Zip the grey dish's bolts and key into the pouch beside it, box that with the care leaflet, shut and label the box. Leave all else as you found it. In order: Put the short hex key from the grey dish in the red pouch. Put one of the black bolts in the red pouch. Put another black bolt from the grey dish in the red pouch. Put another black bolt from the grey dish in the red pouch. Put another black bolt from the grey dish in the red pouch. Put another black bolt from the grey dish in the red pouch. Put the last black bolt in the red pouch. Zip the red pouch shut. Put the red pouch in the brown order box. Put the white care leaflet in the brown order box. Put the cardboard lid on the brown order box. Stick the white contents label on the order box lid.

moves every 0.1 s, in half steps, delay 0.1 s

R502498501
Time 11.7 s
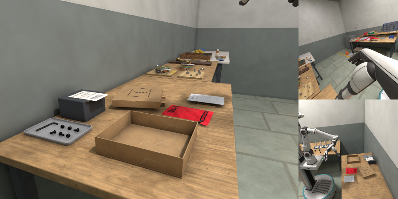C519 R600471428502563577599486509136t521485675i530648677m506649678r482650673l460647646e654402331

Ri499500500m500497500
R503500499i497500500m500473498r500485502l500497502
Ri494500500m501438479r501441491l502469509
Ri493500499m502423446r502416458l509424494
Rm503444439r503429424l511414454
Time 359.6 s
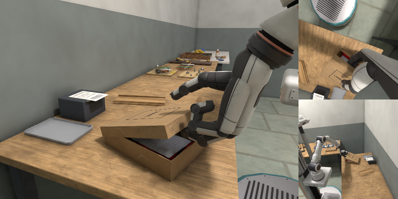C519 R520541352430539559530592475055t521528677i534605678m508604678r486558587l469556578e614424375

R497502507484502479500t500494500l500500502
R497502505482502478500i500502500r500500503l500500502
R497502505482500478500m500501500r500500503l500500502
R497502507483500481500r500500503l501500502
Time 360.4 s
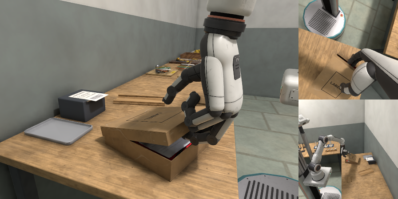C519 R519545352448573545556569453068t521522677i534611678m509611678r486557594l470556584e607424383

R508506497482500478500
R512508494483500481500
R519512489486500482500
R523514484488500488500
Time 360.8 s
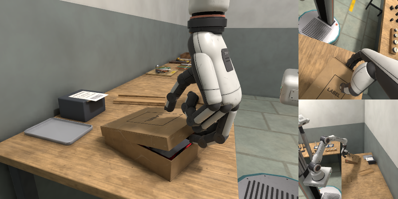C519 R522548350460585534565553445068t521522677i534611678m509611678r486557594l470556584e604426386

R519522487500500500500
R512530494510502511500
R498528504511500514500
R489522513508500511500
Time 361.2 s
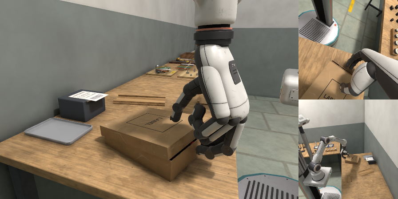C519 R524554348456582538562558447068t521522677i534611678m509611678r486557594l470556584e604427383

R490510511504500506500
R496502505
hold
R502498501
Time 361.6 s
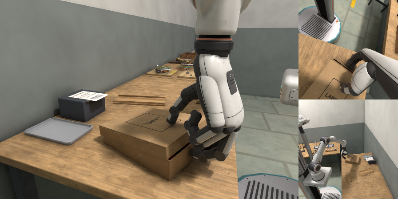C519 R522555350454580539561560448068t521522677i534611678m509611678r486557594l470556584e603428383

hold
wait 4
Rt500506500i500494500m500495500
Rt500511500i500489500
R502498501t500505500i500499500m500495500
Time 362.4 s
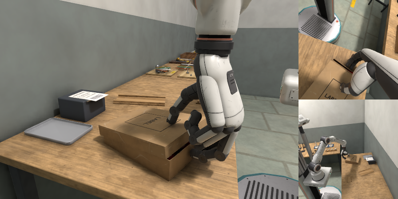C519 R523555350454580539561560448063t521524677i534608678m509609678r486557594l470556584e603428383

Rt500499500m500495500
Rm500495500
Rt500503499i500495499m500499499
Rt500508499i500492499m500499499r500500497l500500498
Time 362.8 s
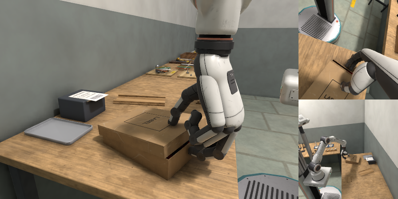C519 R523555350454580539561560448059t521526677i534609678m509603678r486557594l470556584e604428383

R502498501r500500496l500500496
Rr500500496
Ri500497500m500498500r500500496l501501497
Rr500501496l501501497
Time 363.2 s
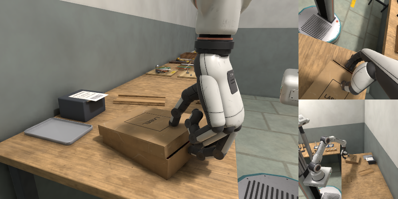C519 R523555350454580539561560448053t521529676i534603678m509603677r486557590l469556580e604428383

Rt501505500i499497500
Rt501506500i499496500m500498500
Rt501506499r499501499
hold
Rm500498499
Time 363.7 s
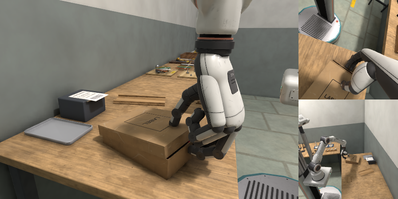C519 R523555350454580539561560448051t521530677i533602678m509602678r486558586l470557578e604428383

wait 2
Rr500501499l500501499
R501502503i500497499
Rr500500499
R501504503
Rl501499500
R501506503
hold
R501504503t500507499
Ri500498500m500500501
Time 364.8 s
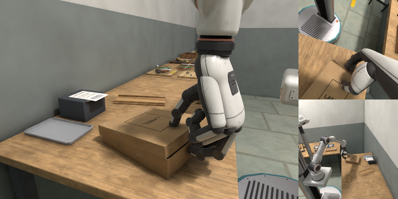C519 R523555350454580539560561448050t521530677i534601678m509602678r486559585l470557577e604428382

hold
hold
Rm500499500
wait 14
Rt501507500
hold
hold
hold
hold
R501502503
R501500503500500500500
R501504503503500504500
R501506503507500508500m500499499
R501508503509500509500
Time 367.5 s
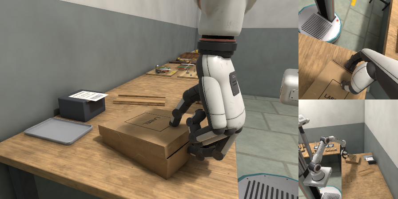C519 R523555350452577542558564450050t521530677i534601678m509602678r486559585l470557577e604428382

R501508503508500511500
R498508504508498511500
R498508504508498511500
R498508504505500507500t500506499
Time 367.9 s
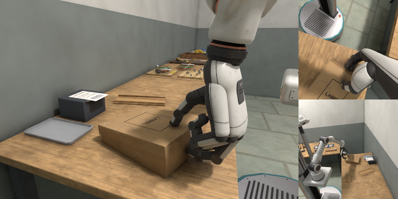C519 R522556350446570546554571455049t522530677i534599677m509601677r486559585l470557577e606428379

hold
Rt500507499i500498500m500497500
R501498503i500497500
Rt500503500m500497500
